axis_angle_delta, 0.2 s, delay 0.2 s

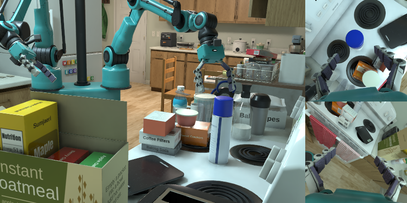R 508 -140 257, 51 62 -60, 86 -38 34, 116. L 722 434 244, 45 4 -89, 9 -100 0, 107. Camera 1653 -45 464, -93 25 -25, 25 97 3

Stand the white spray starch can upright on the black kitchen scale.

right position: 0.0 0.0 0.0
left position: 3.4 0.1 -6.8; rotation: -0.29 -0.60 0.75 0.7
